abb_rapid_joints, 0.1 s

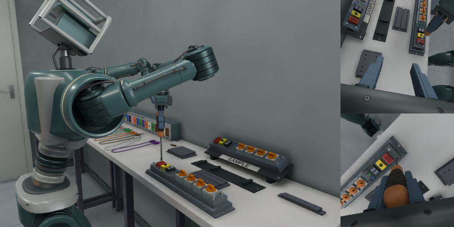R joints 115 29 -100 116 -69 83 -67, 356 -68 1050, 0 0 -100, 48 88 0, 29. L joints 102 51 -87 100 -53 69 -42, 457 105 1122, 0 -66 -75, -100 1 0, 50. Torso joints 398. Base. Camera -197 -939 1288, 56 81 -18, 82 -57 -1
T_ROB_R: MoveAbsJ [114.6,29.2,-99.9,116.2,-69.3,83.0,-67.5], vmax, fine, tool0;
T_ROB_R: g_MoveTo 28.7;
T_ROB_L: MoveAbsJ [101.8,50.9,-86.5,100.3,-53.3,69.1,-42.2], vmax, fine, tool0;
T_ROB_L: g_MoveTo 50.5;
Set_torso [398.2];
Set_base [0.0,0.0,0.0];

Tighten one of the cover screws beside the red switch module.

T_ROB_R: MoveAbsJ [117.2,28.5,-103.1,116.1,-68.3,80.6,-38.7], vmax, fine, tool0;
T_ROB_R: g_MoveTo 0.0;
T_ROB_L: MoveAbsJ [101.8,50.9,-86.6,100.2,-53.3,69.2,-42.2], vmax, fine, tool0;
Set_base [0.0,-0.1,0.0];
